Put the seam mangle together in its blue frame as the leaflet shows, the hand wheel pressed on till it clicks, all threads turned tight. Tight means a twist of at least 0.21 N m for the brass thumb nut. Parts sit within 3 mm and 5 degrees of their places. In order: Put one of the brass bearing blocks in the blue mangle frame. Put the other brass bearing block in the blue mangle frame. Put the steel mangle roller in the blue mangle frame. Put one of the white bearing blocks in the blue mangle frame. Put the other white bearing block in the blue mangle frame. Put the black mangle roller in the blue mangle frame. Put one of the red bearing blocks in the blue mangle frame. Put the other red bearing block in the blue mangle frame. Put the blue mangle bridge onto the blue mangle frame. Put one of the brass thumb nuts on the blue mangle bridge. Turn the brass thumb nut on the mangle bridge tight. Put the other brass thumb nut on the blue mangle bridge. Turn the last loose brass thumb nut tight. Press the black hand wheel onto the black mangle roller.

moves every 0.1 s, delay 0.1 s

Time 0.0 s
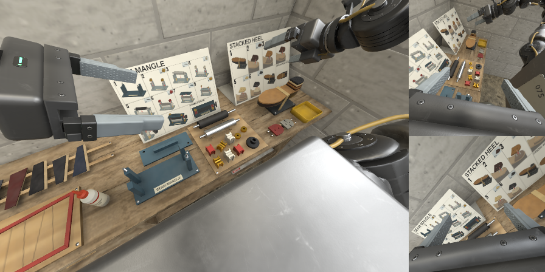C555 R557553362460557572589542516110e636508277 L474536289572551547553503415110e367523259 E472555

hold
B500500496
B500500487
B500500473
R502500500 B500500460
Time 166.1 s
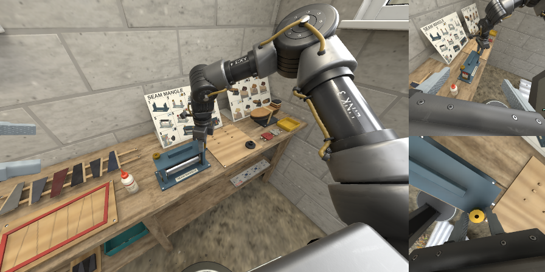C540 R496608352500600500505500600037e548511330 L425543288560551562570503429110e345524195 E483540

R500500500500439500500
R500500500500440500500e500501501
R500499500500441500500
R500500500499458500500
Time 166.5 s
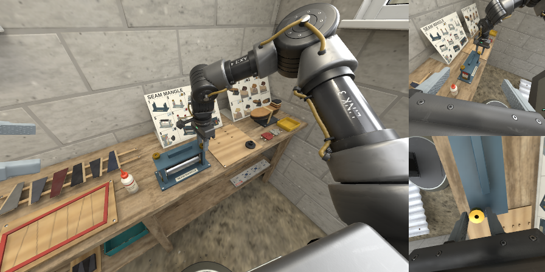C540 R496609352500600500439500580037e548511330 L425543288560551562570503429110e345524195 E483540

R500500500500479500500
hold
hold
hold
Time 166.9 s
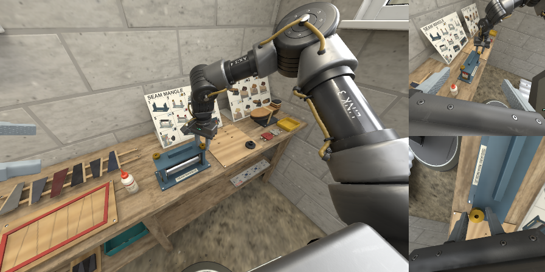C540 R496609352500600500414500551037e548511330 L425543288560551562570503429110e345524195 E483540

R501500500500500500463
hold
hold
hold
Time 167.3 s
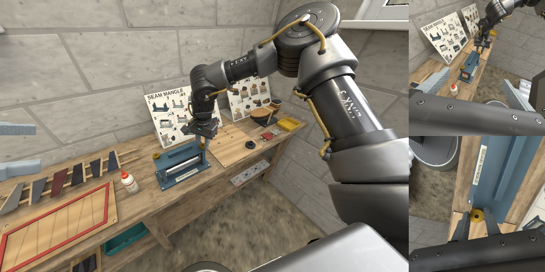C540 R496609352500600500414500551029e548511330 L425543288560551562570503429110e345524195 E483540

R500500500500509500500
R500500500500529500500
R500500500500548500500
R500500500500558500500
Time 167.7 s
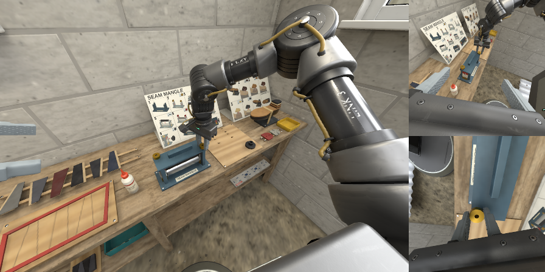C540 R496609352500600500435500576028e549513331 L425543288560551562570503429110e345524195 E483540

R500500500500561500500
R500500500500561500500
R500500500500561500500
R500500500501560500500
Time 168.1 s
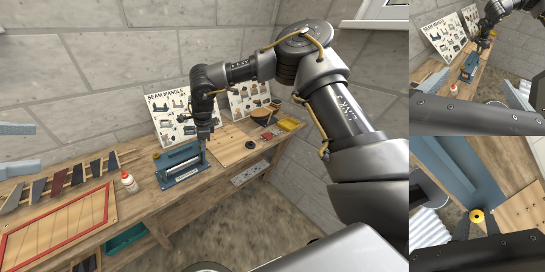C540 R496609352501600500511500599028e551518334 L425543288560551562570503429110e345524195 E483540

R500500500501560500500e503508504
R500500500501560500500
R500500501501560500500e500501500
R500500501501560500500
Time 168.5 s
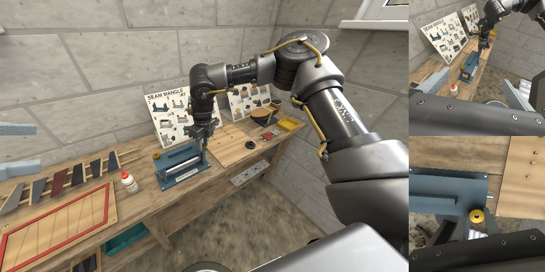C540 R496609352500600500572500569028e552520335 L425543288560551562570503429110e345524195 E483540

R500500501501561500500e499498499
R500500501501560500500e499497499
R500500501501561500500
R501500501501561500500e499499499
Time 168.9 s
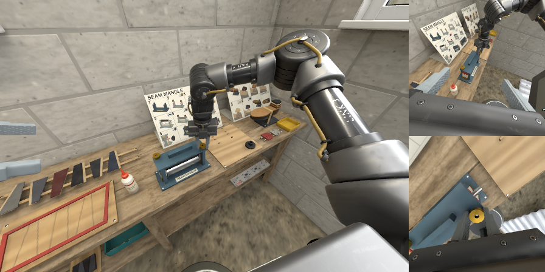C540 R496609352500600500600500496028e552520335 L425543288560551562570503429110e345524196 E483540

R501500501500561500500e499499499
R501500501500561500500
R501500501500560500500e499499500
R501500501500560500500
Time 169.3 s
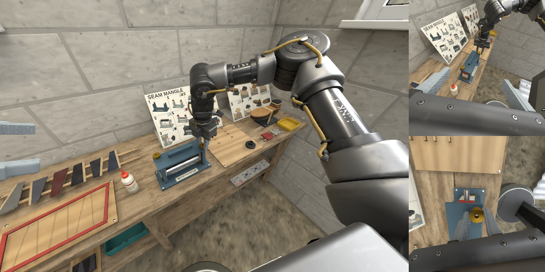C540 R496609352500600500559500419028e552521335 L425543288560551562570503429110e345524195 E483540

R501500501501560499500e498495498
R501500501500561499500e499498499
R501500500501561500500e500500500
R501500500501561500500e500500500
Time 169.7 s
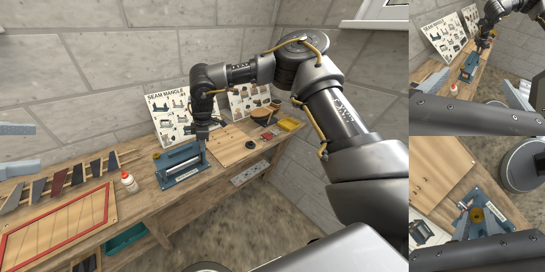C540 R496609352500600500482500402028e552521335 L425543288560551562570503429110e345524196 E483540

R501500500500560500500e500500500
R501500500500560500500
R501500500500552500500
R501500500500531500500
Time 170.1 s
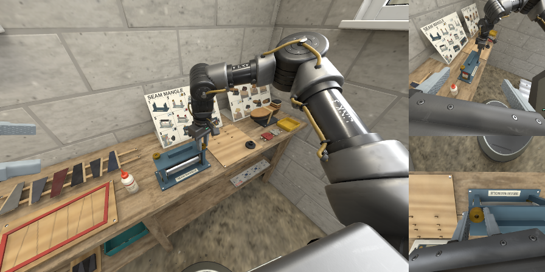C540 R496609352500600500423500436028e552521335 L425543288560551562570503429110e345524195 E483540

hold
hold
hold
R501500500500500500510
R501500500500500500508
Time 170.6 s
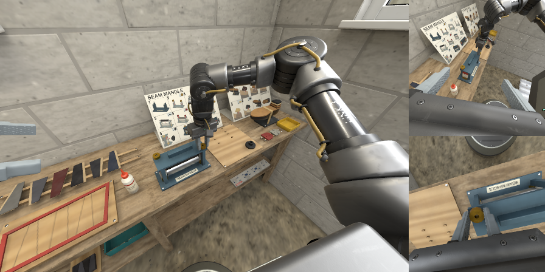C540 R496609352500600500413500451028e552523336 L425543288560551562570503429110e345524195 E483540

hold
hold
R500500500500499500500
R500500500500482500500
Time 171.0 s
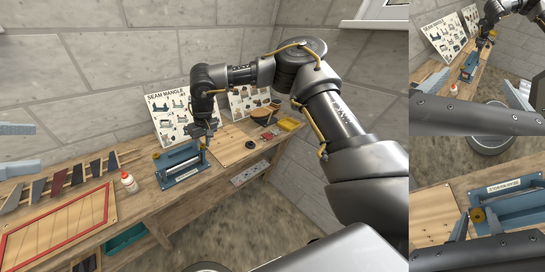C540 R496609352500600500413500451036e552523336 L425543288560551562570503429110e345524195 E483540

R500500499500460500500e497491496
R500500499500445500500
R500500499500440500500
R500499500500440500500
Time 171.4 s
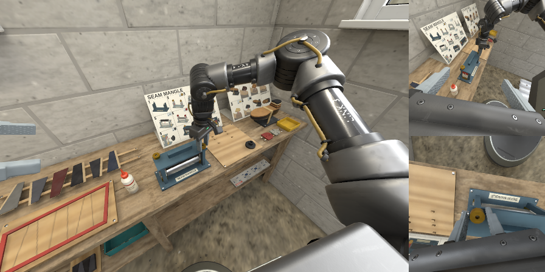C540 R496609352500600500458500409036e552519335 L425543288560551562570503429110e345524195 E483540

R500500500500440500500e495487494
R500500500500440500500
R500499500500440500500
R500499500500440500500
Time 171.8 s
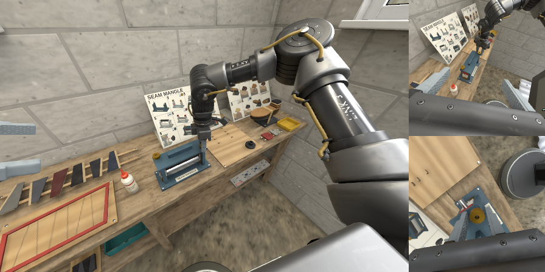C540 R496609352500600500527500404036e550516333 L425543288560551562570503429110e345524195 E483540

R500500500500439500500e494488493
R500501500500439500500
R500499500500440500500e498496498
R500499499500440500500
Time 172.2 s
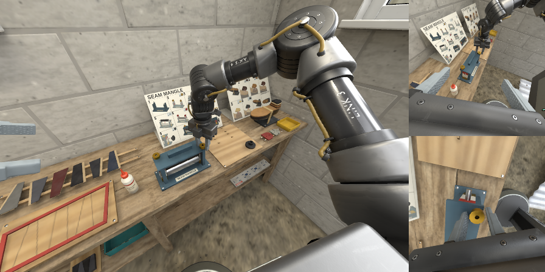C540 R496609352500600500592500461036e548512330 L425543288560551562570503429110e345524195 E483540

R501500500500439500500e501501501
R501501500500439500500
R500500500500439500500e500502501
R500499500500439500500
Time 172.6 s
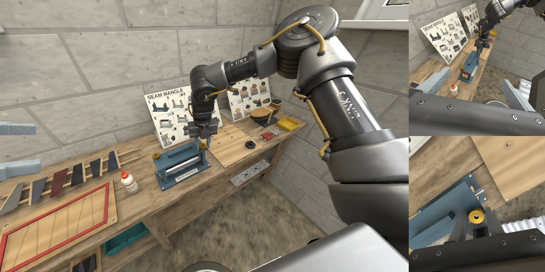C540 R496609352500600500592500540036e548512330 L425543288560551562570503429110e345524195 E483540

R500500500500440500500e501503502
R500500500500440500500
R500500500500440500500e500501500
R500500500500439500500e500500500
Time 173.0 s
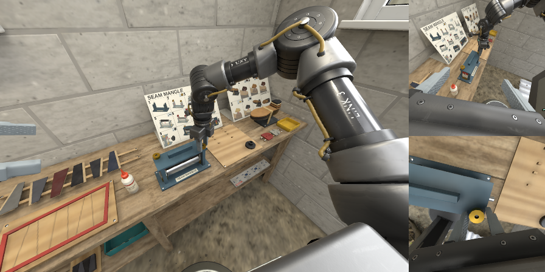C540 R496609352500600500544500590036e548512331 L425543288560551562570503429110e345524195 E483540

R500500500500439500500e500502501
R500499500500439500500e500501501
R501500500499439499500
R501500500499440499500e500501500
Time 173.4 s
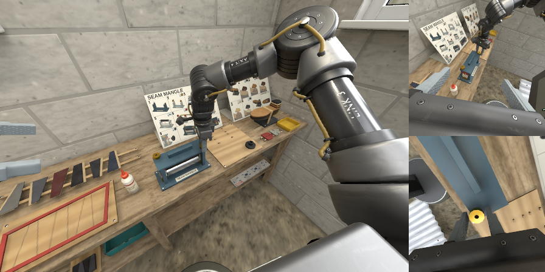C540 R496609352500600500456500590036e548512330 L425543288560551562570503429110e345524195 E483540

R500500500500441500500
R500500500500457500500
R500499500500479500500
hold
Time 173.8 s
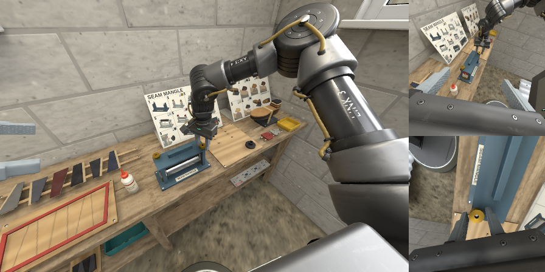C540 R496609352501600500414500551036e548511330 L425543288560551562570503429110e345524195 E483540

hold
R500500500500500500500
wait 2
R500500500500500500463
hold
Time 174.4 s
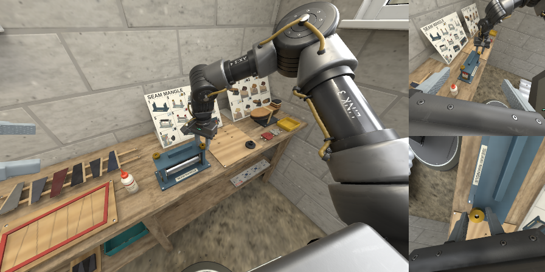C540 R496609352501600500414500551036e548511330 L425543288560551562570503429110e345524195 E483540

hold
hold
R500500500500508500500
R500500500500529500500
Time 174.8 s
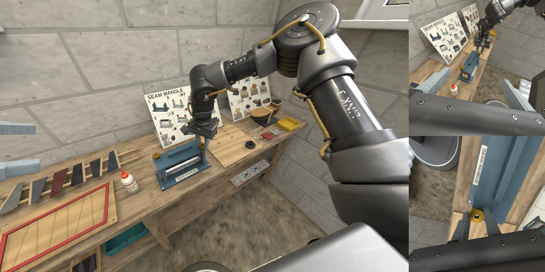C540 R496609352501600500415501553028e548511330 L425543288560551562570503429110e345524195 E483540

R500500500500549500500
R500500500500559500500
R500500500501560500500
R500500500501560500500
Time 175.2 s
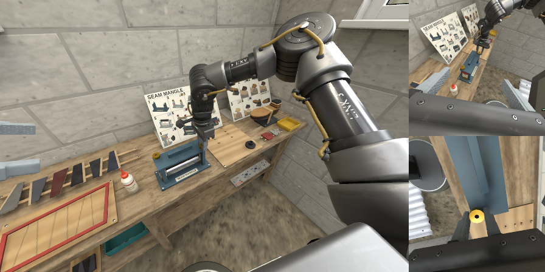C540 R496609352501600500470500595028e549515332 L425543288560551562570503429110e345524195 E483540

R500500500501561500500
R500500500501561501500
R500500500501561501500e504509505
R500500500501560500500
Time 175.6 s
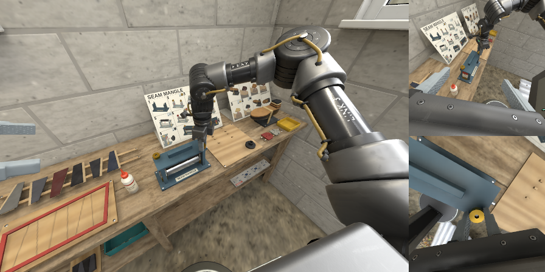C540 R496609352500600500548500588028e551520335 L425543288560551562570503429110e345524195 E483540

R500501500501561500500e500502501
R500501501501560500500e500500500
R500501501501560500500e499497498
R500501501500561500500e499498499
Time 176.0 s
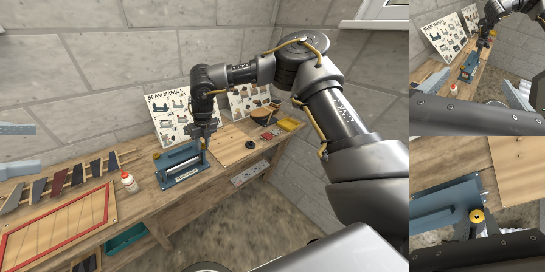C540 R496609352500600500596500526028e552520335 L425543288560551562570503429110e345524196 E483540

R501501501500561500500
R501501501500560500500e499500500
R501501501500560500500
R501501501500561499500e499501500
